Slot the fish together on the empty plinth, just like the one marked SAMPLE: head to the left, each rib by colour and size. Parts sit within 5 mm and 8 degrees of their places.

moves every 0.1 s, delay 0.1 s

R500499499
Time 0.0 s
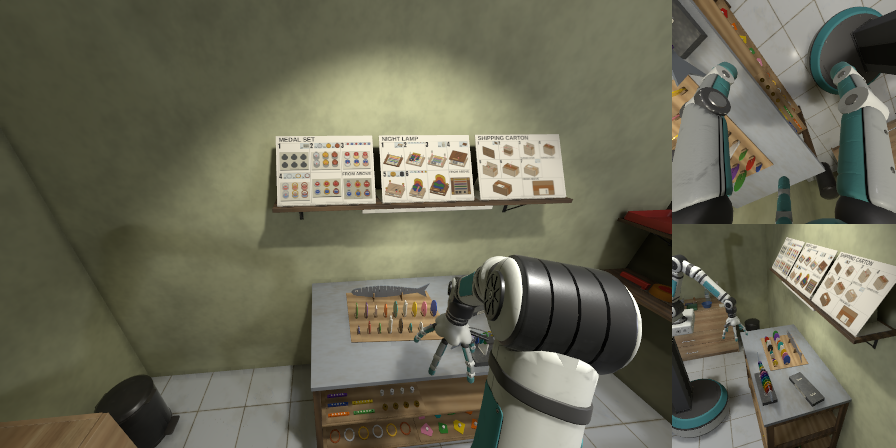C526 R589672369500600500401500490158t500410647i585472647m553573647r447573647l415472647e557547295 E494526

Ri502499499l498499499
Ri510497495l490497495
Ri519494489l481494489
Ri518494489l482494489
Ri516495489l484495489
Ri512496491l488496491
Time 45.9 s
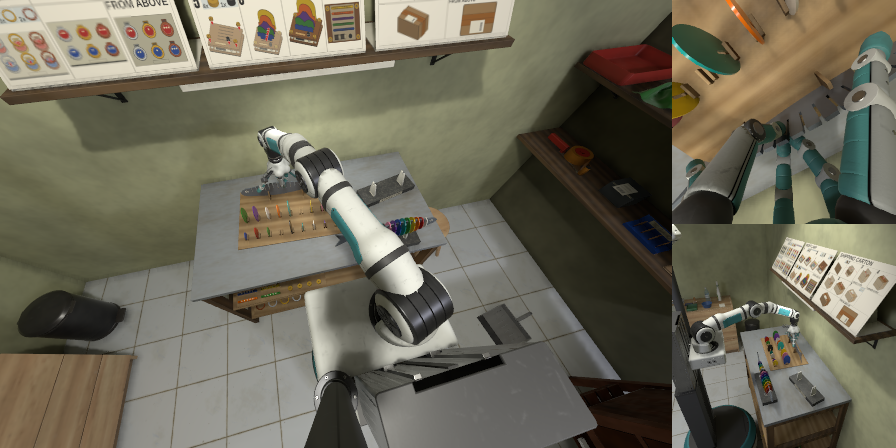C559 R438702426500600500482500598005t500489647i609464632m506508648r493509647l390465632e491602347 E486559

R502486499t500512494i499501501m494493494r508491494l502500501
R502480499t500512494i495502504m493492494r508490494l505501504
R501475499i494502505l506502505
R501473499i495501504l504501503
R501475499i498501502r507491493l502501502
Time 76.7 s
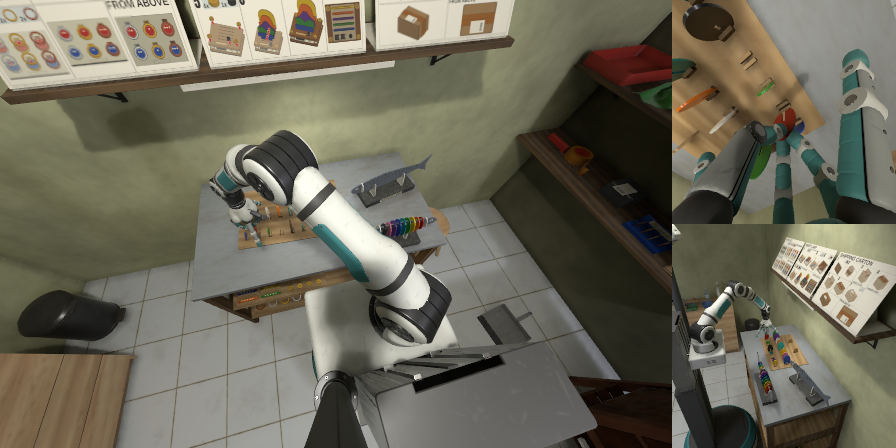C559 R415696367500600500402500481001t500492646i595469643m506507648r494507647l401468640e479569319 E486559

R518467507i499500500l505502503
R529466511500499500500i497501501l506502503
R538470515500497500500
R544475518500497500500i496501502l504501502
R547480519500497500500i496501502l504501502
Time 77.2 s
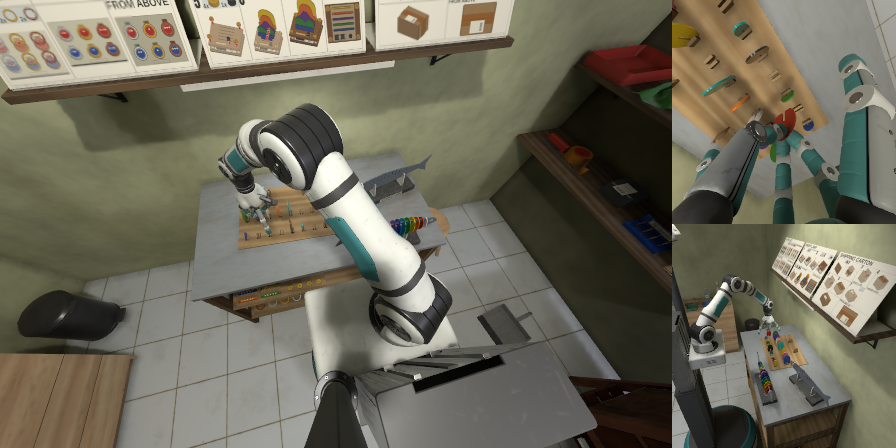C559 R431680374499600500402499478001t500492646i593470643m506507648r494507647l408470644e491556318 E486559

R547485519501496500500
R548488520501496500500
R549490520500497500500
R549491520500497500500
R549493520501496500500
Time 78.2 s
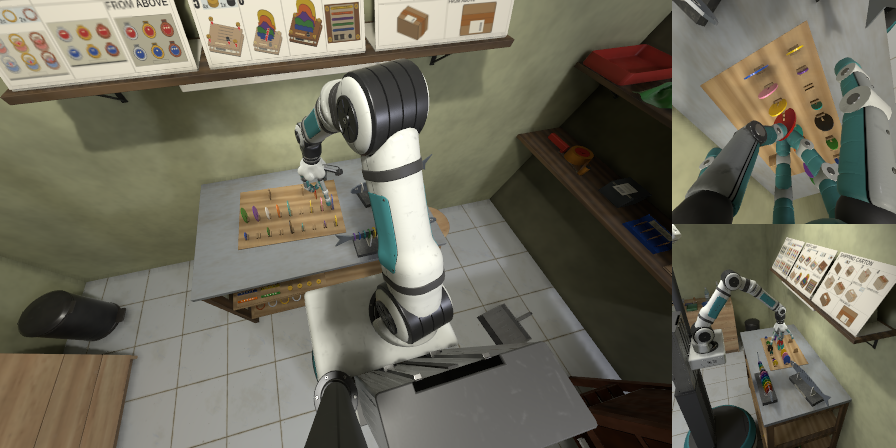C559 R484672397497600502406498465001t500492646i590471645m506507648r494507647l411471645e517545323 E486559

R549498521501497500500
R550499520501496500500
R550499520501496500500
R550499520
R550499520500498500500
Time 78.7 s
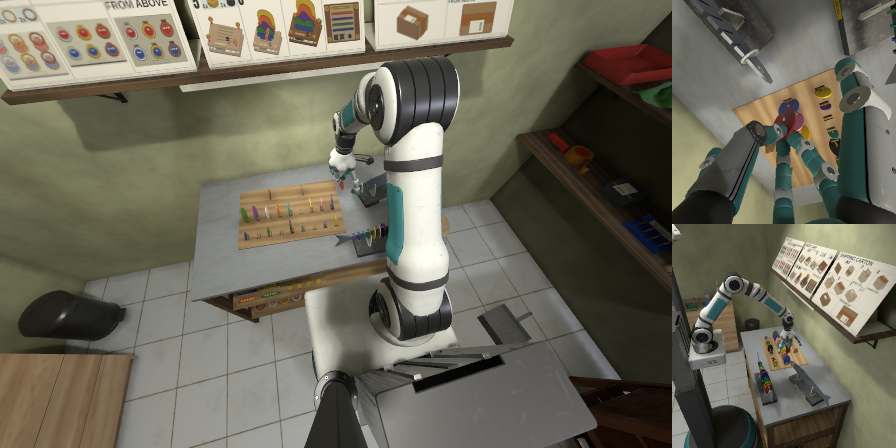C559 R511671409496600503409497459001t500492646i590471645m506507648r494507647l411471645e528547328 E486559

R548499519
R544499518m495495496r506495495
R535500513
R526500510
R514502505
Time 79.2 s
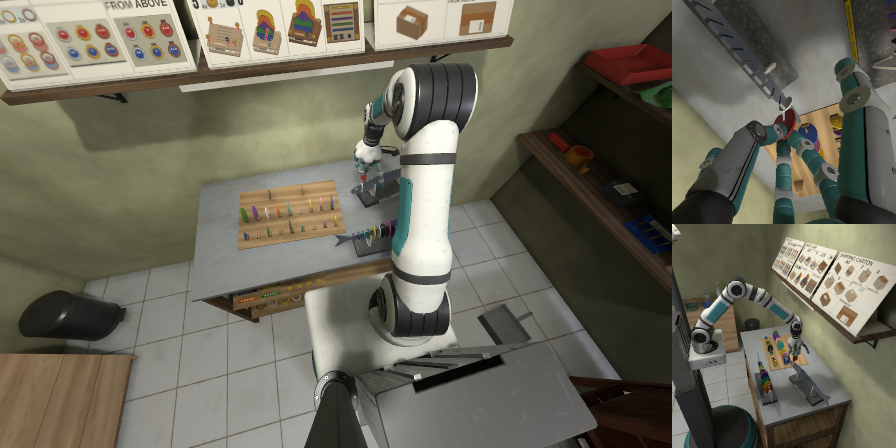C559 R532672418496600502409497458002t500492646i590471645m506507648r494508647l411471645e537550333 E486559

R504505501r505494496
R500505499
R500503499501500500500
R500501499
hold
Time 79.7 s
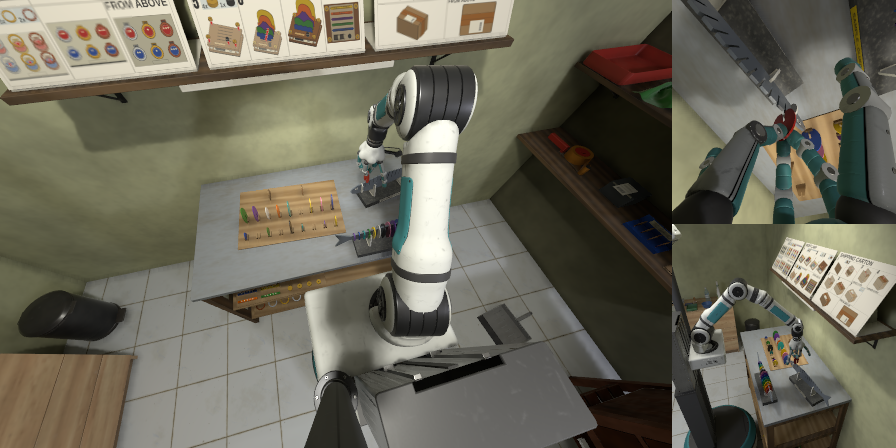C559 R533674419496600503409497458002t500492646i590471645m506507648r494508647l411471645e537551334 E486559

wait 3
R500500499499501500500
R500503499
R501511500
R501517499500500499500
R501515499
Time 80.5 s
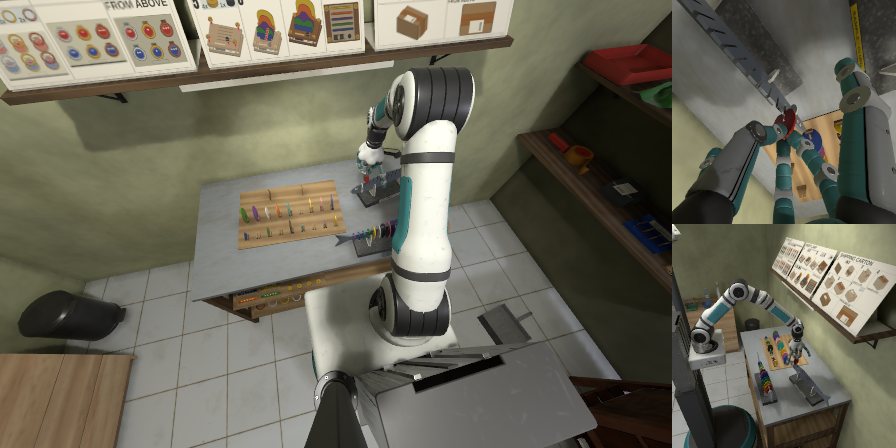C559 R533678419496600502409497459002t500492646i590471645m506507648r494508647l411471645e537554336 E486559

R500509499
R500505499
R501505499
R501506499
R501506499
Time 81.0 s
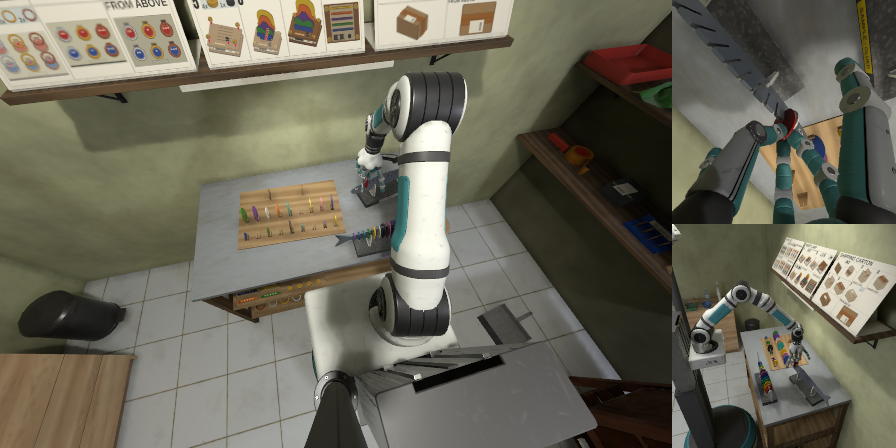C559 R533683419497600502409498459002t500492646i590471645m506507648r494508647l411471645e537556338 E486559

R500503499
hold
hold
hold
hold
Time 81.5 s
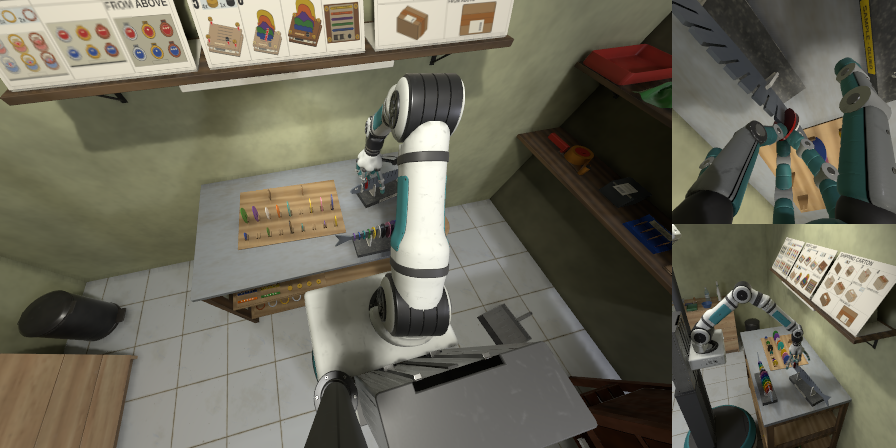C559 R533684418497600502409498459002t500492646i590471645m506507648r494508647l411471645e537556339 E486559

R500502499
R500504500499501500500
R500503500
Rt500506496
hold
hold
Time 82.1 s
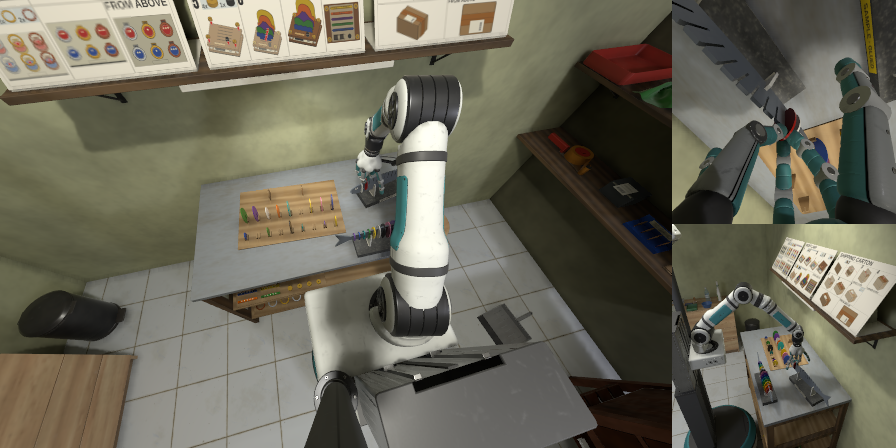C559 R532686419497600501409498460002t500493646i590471645m506507648r494508647l411471645e536557340 E486559

R501500499t500503499m497497499r503497498
Rt500500501m500499500r500499500
Rt500499500m500501500r500501500
Rm500501499r500501499
Rt500499499m501501499r499501499
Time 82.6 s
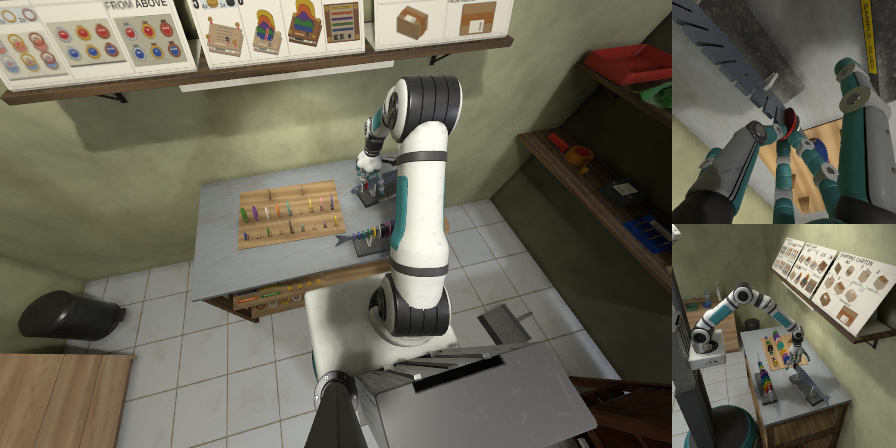C559 R532686419497600501409498460004t500491646i590471645m507508648r493509648l411471645e537557340 E486559

R500498499
R500494499t500495500m502503500r498503500
R501490499t500496500m502503500
R501486499i505498497m502503500l494498497
R499484498i513496492r500501500l487496492
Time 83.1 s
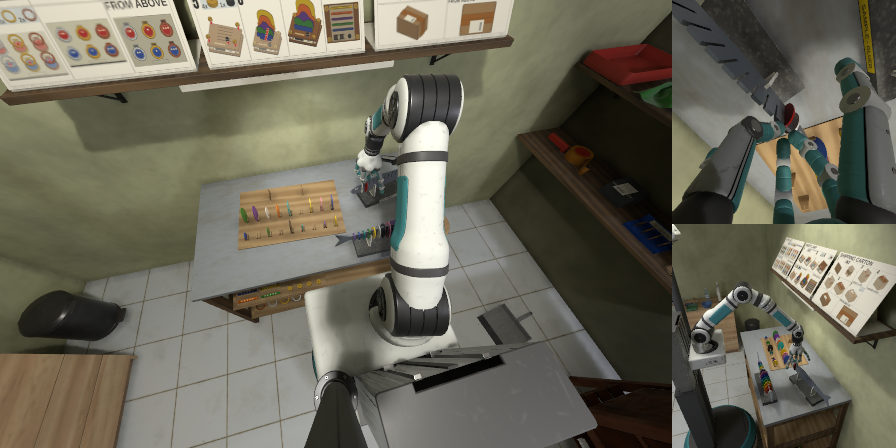C559 R533683419497600501409498460011t500487646i590471645m509511648r491511647l411471645e537556338 E486559

R488486496t500499501i515495490m500501500l484495490
R476490494i513496492m499500499l487496491
R465493491500501500500i510497493l489497492
R457495489500503500500i507498494l492497493
R453497488500504500500i506498495l494498495
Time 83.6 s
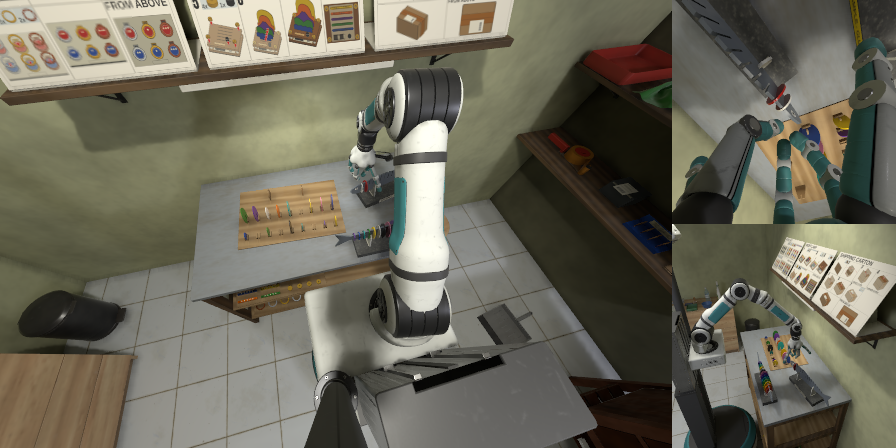C559 R520677416497600501408498461013t500486647i608465634m509512647r491512647l392465633e530552334 E486559

R452499487500504500500
R452499487499503500500
R452499488499503500500
R452499488500504500500
R452500488500504500500
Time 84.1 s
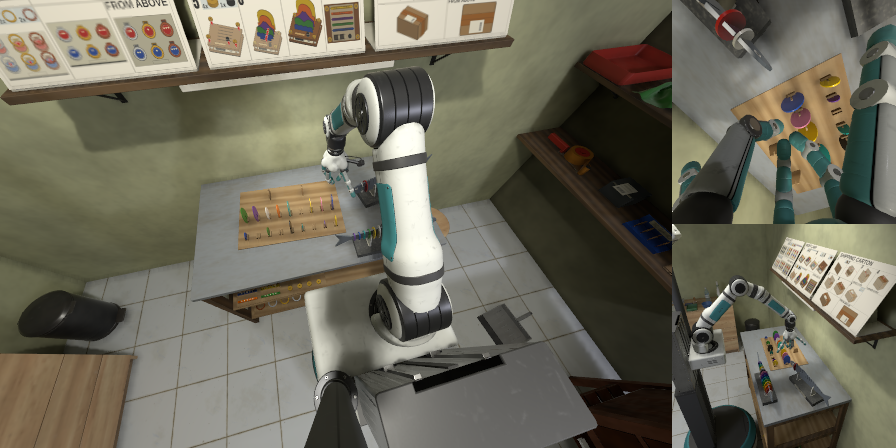C559 R493677409498600501405499468013t500486647i613463629m509512647r491512647l388463629e518552331 E486559

R453500488500504500500
R453501488500504500500
R453502487499504500500
R453504487499504500500
R453505488500504500500
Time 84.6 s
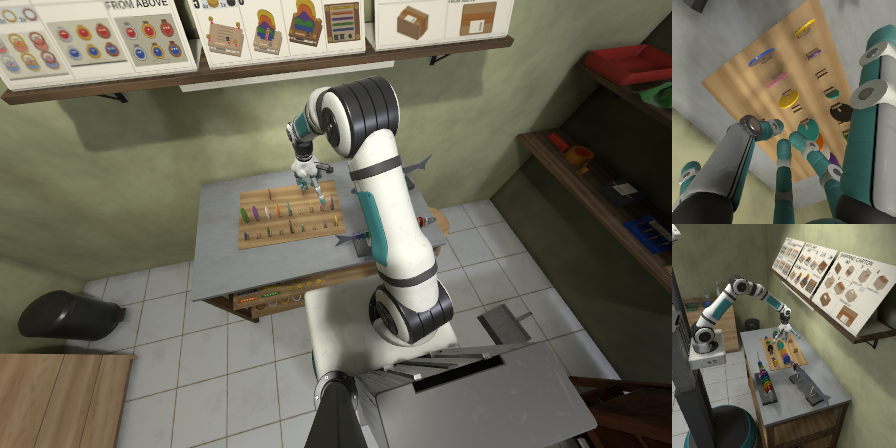C559 R466678403500600500403500475013t500486647i613463629m509512647r491512647l388463629e506556330 E486559

R453508488500504500500
R454511488500503501500
R457515489500502501500
R463519490
R471523492500501501500
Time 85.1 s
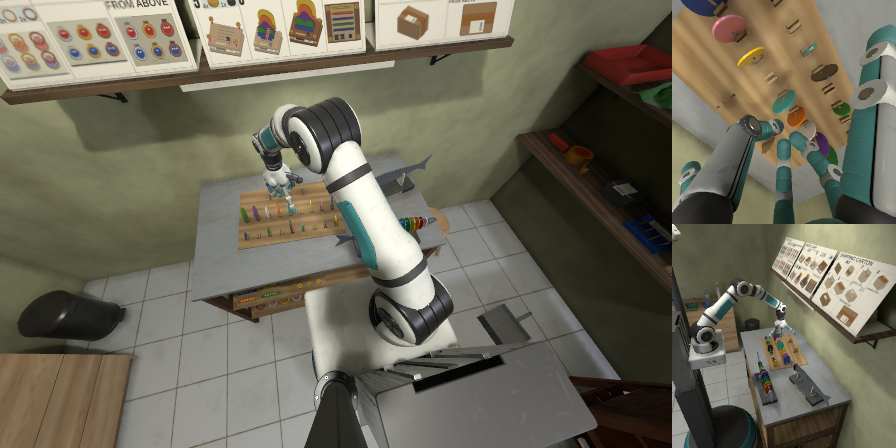C559 R441685397500600500402500481013t500486647i613463629m509512647r491512647l388463629e492566331 E486559

R483522495
R494518498
R499509499
hold
R501498499
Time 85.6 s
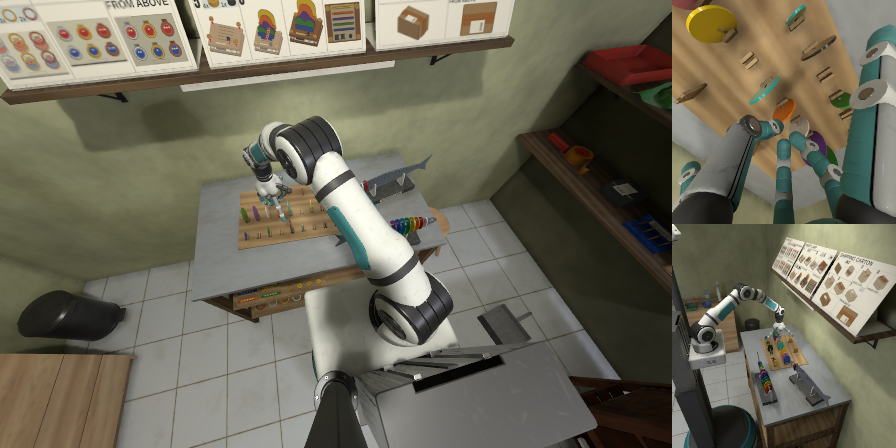C559 R434695395500600500402500482013t500486647i613463629m509512647r491512647l388463629e489572332 E486559

hold
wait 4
R502498499
hold
hold
hold
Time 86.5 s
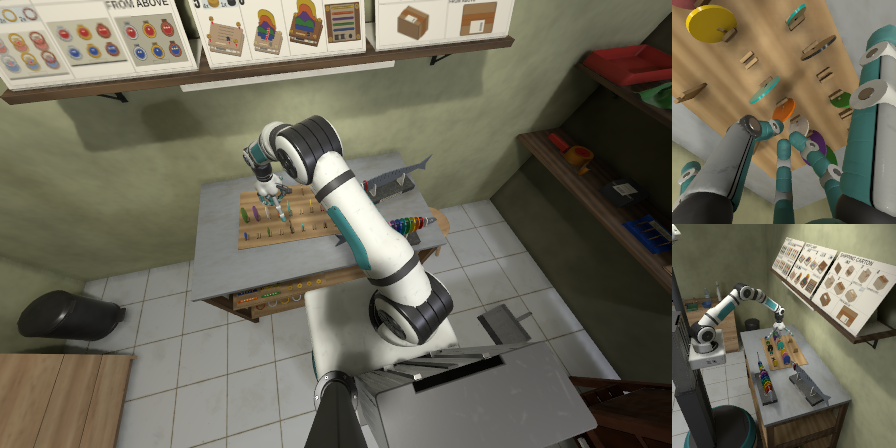C559 R434694395500600500402500482013t500486647i613463629m509512647r491512647l388463629e489572332 E486559

R502513499
R502525499
R501521500
R501509500
R502502499
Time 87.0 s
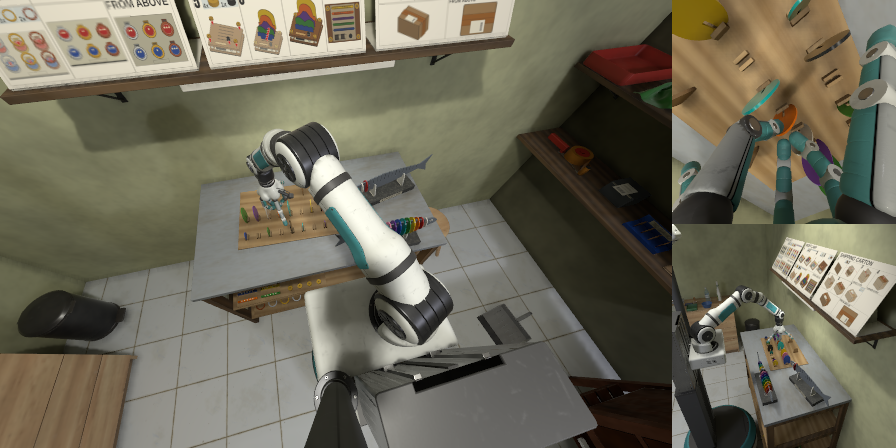C559 R434703395500600500402500482013t500486647i613463629m509512647r491512647l388463629e487577334 E486559

R501500499
hold
hold
Rt500502500m499499500r502498500
R501499499t500505500m497496500r504495500
R502500499t500505500
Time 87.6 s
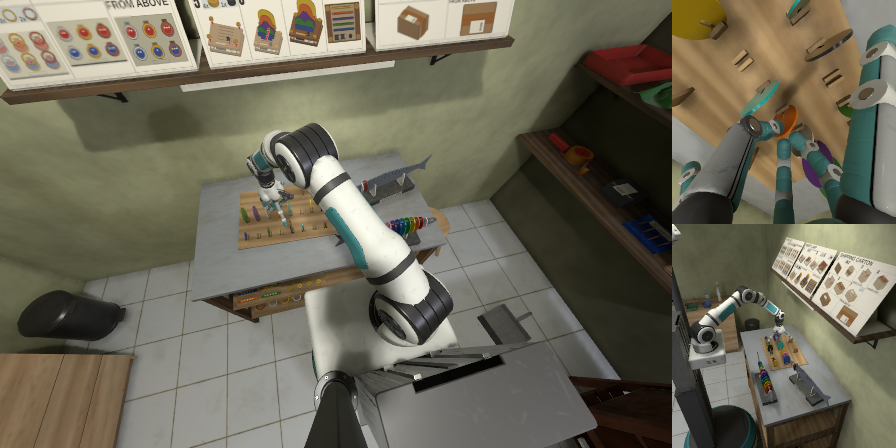C559 R434703395500600500402500482010t500488647i613463629m508511647r492511647l388463629e487577334 E486559

Rt500505500m497496500r504495499
Rt500505500m496495500r505493502
R501498499t500501500m495495502
R501496499t500503498m496496499r503497496
R501493499t500506496i498501502m496496495r505494493l503501502
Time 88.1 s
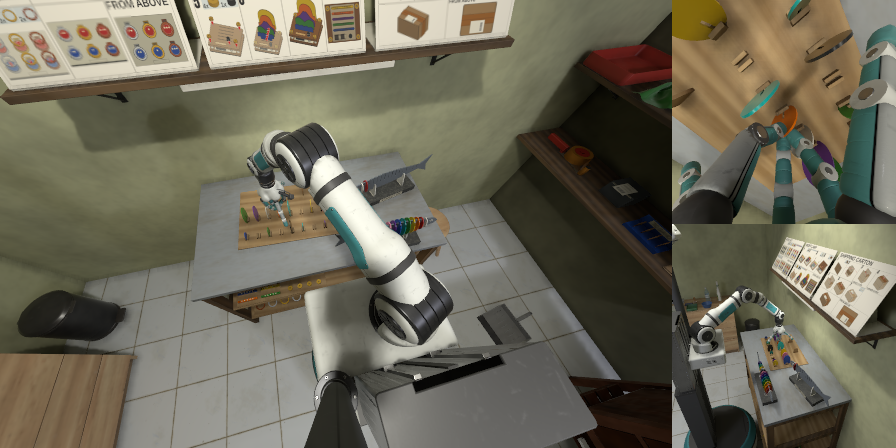C559 R434703395500600500402500482002t500490648i613463629m506507651r494507651l388463629e487577334 E486559

R501488500t500509494i494502505m495495492r506494491l506502505
R501484500t500508496i493502506l506502505
R501482499i494502505m495495495r506493494l506502505
R501483499t500505497i494502505r505493495l506502505
R501490499i494502505r505493496l506502504
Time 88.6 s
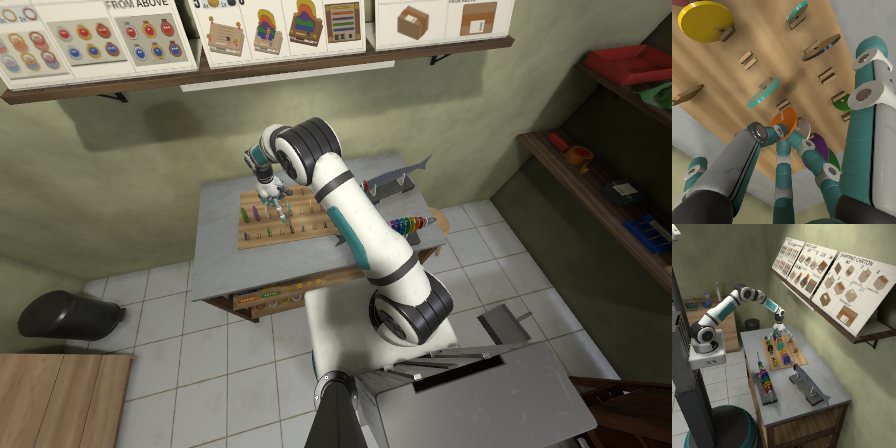C559 R434695395500600500402500482002t500493646i605466636m506508647r494508648l396466636e489572332 E486559

Ri494502504l506502504
Ri495502503r506493495l506502504
Rl507502504
R502497499i495502503l507502504
R504486500i494502503l507502504
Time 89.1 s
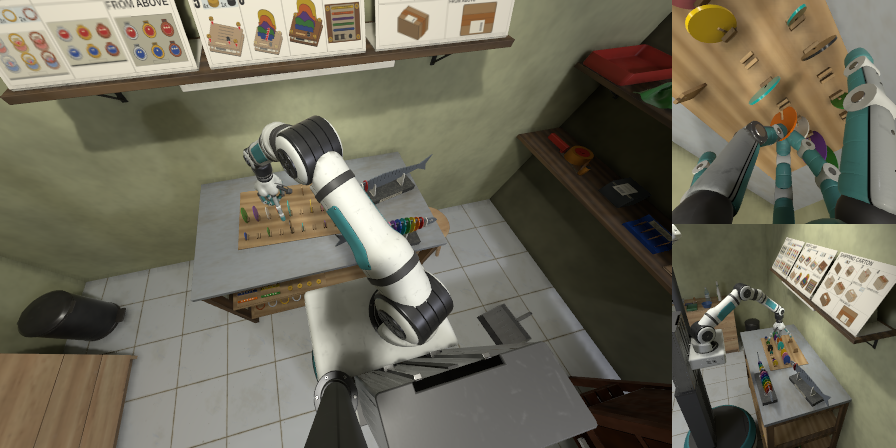C559 R434695395500600500402500482002t500493646i598468641m506508647r494507648l405469642e489572332 E486559

R507473501500499500500t500506497i494502503l506502503
R516464503500498500500
R527461506499497499500i496501502
R537465508499497499500
R544471510499496500500
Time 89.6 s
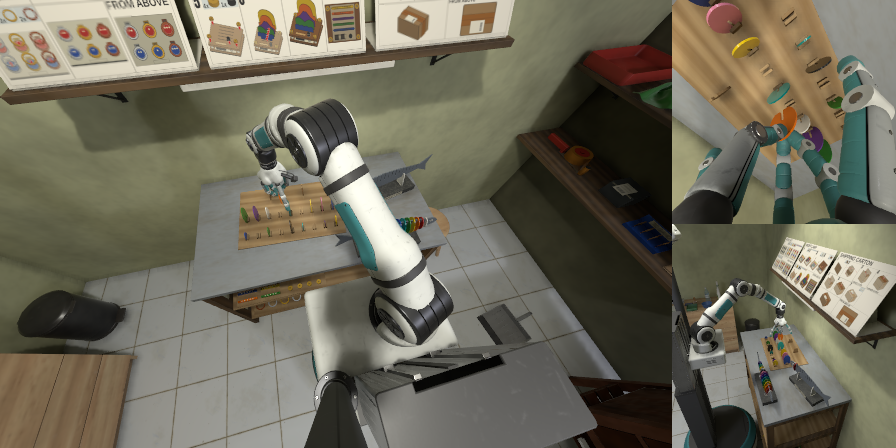C559 R445677398500600499402500478002t500493646i591471644m506508647r494508648l411471645e497560329 E486559

R549476512499495500500
R551481512499495500500m494494496r505493496
R552486512499495499500
R552489512499495499500
R553492512499496499500
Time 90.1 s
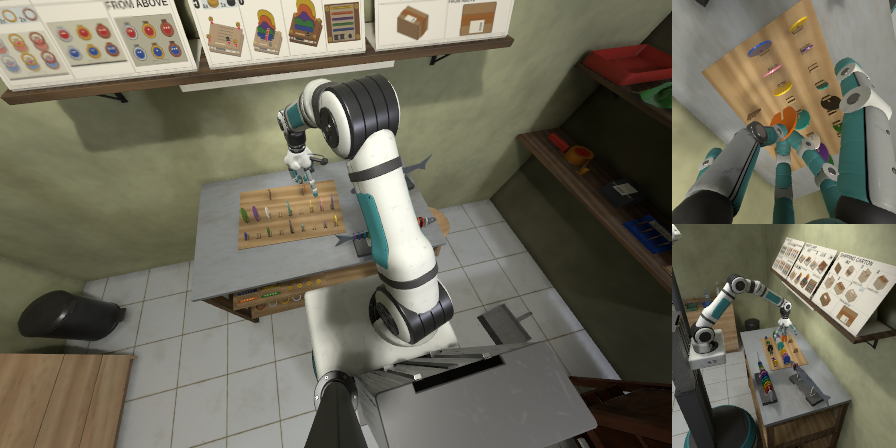C559 R473668405500600498405499469002t500493646i590471645m506508647r494508648l411471645e511552328 E486559

R554493512500496499500
R554495512500495500500
R553496513499495500500
R554498512499496499500
R554498512500496499500t500505497m493494494
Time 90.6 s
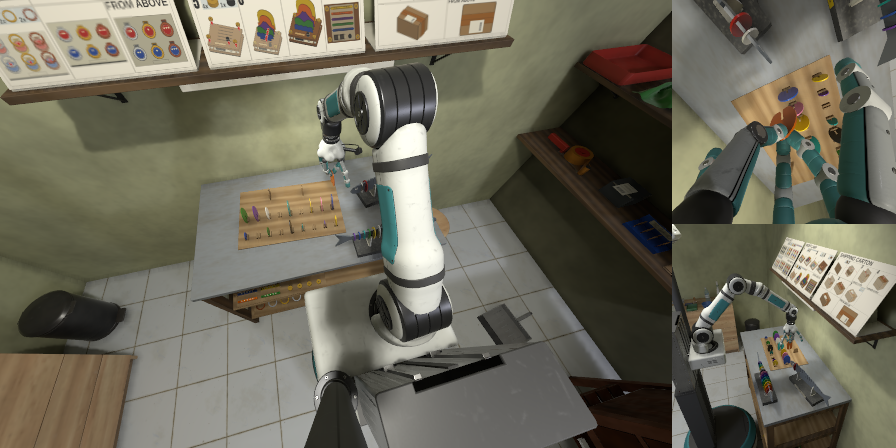C559 R502666412501600496408499461002t500493646i590471645m506508647r494507648l411471645e524550330 E486559

R553499512500495499500
R553499513499496499500
R552500512499498500500m496494496
R548501511
R539502508
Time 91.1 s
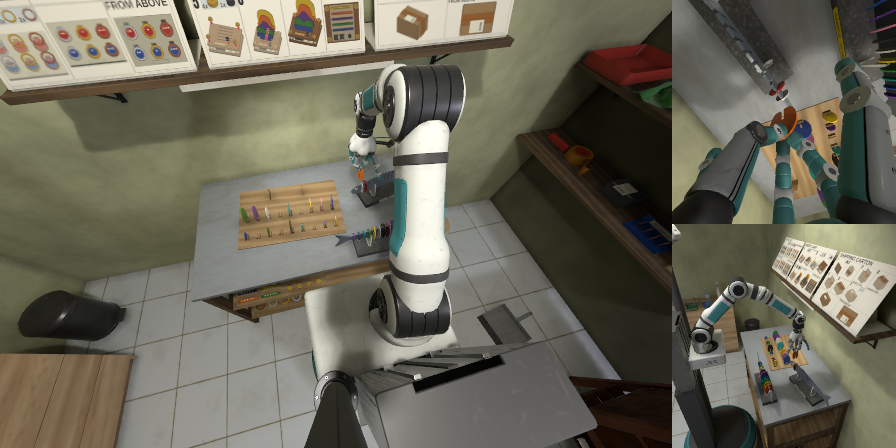C559 R530666419501600495410499455002t500493646i590471645m506508647r494507648l411471645e535552334 E486559

R528503506
R514505503
R504506500
R500505499501500499500m494494496
R500503499
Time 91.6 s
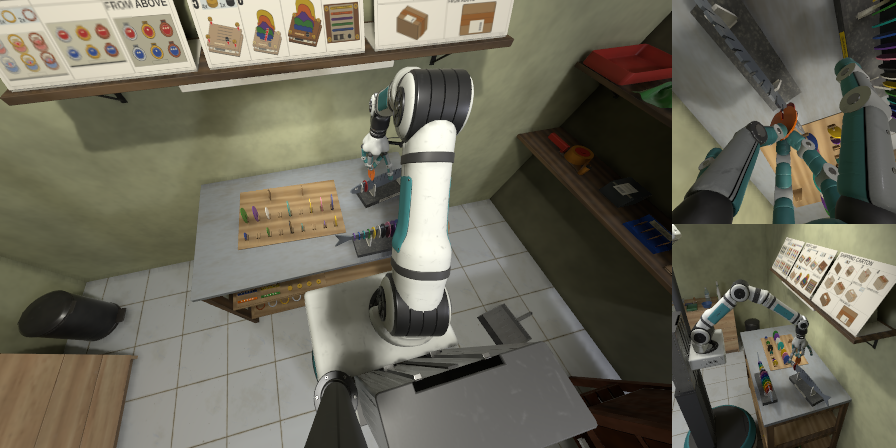C559 R537669421501600496410499455002t500493646i590471645m506508647r494507648l411471645e537554336 E486559

hold
hold
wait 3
Rt500505498m493494495r505494496
hold
R500500498m496494496r506494495
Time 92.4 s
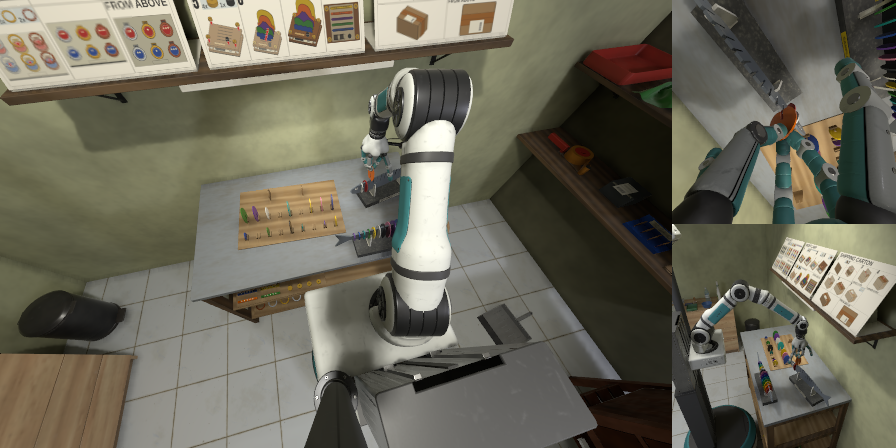C559 R537670421502600496410500455002t500492647i590471645m506508647r493507648l411471645e537554336 E486559

Rt500505497
R500499499
hold
hold
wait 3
R501501499
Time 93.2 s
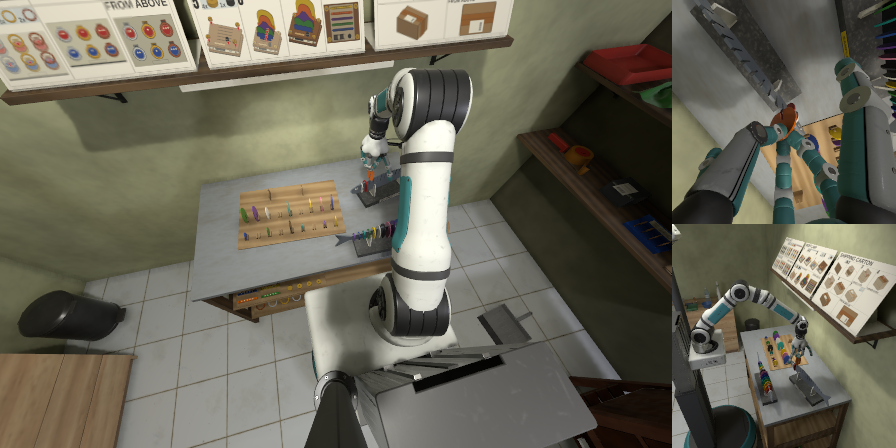C559 R537670421502600496410500455001t500492646i590471645m506507647r494507648l411471645e537554336 E486559

R501505499499500500500
R500512499
R500517499
R501516499
R501512499
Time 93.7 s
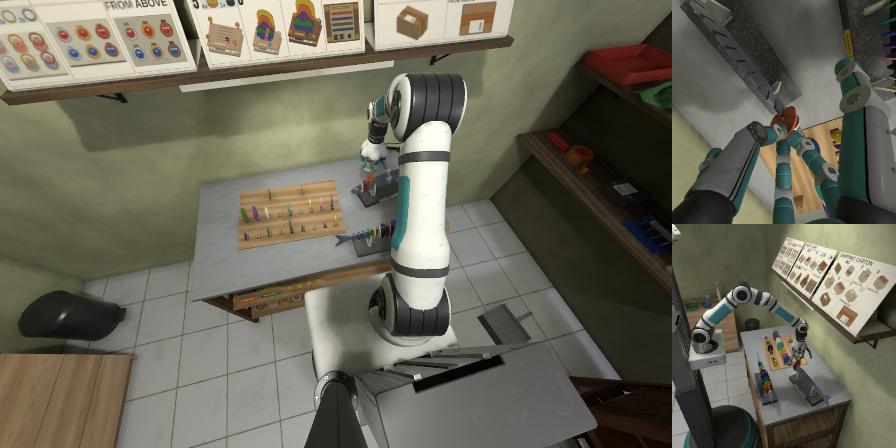C559 R537677421502600495410499455001t500492646i590471645m506507647r494507648l411471645e537557339 E486559

R501509499
R500507499
R500506499m494494495r505493495
R500504499
R501502499
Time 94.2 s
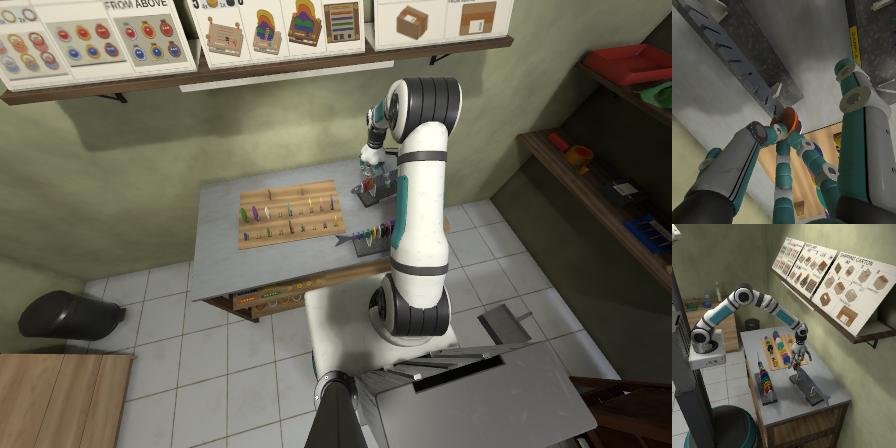C559 R537681421502600495410499455001t500492646i590471645m506507647r493507648l411471645e537559341 E486559

hold
hold
hold
hold
R500505499
R500510499499499500500
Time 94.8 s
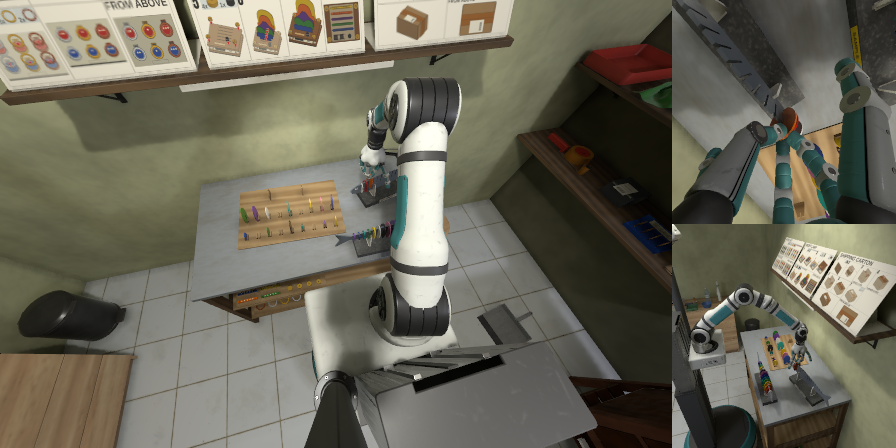C559 R537682421502600495410499455001t500492646i590471645m506507647r493507648l411471645e537559341 E486559

R501509500
R501505500
R501502499
hold
R500499499
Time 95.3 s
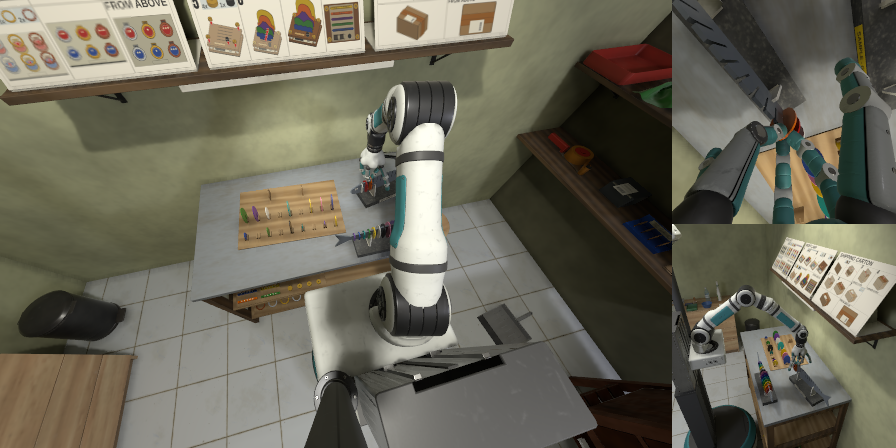C559 R537685421502600494411499455001t500492646i590471645m506507647r493507648l411471645e537561343 E486559

hold
Rt500503499m496496497r504495497
Rt500501500m499498499r501498499
R501500499t500499500m500501500r500501500
Rr500501500
Rt500499499m500501499r500501499
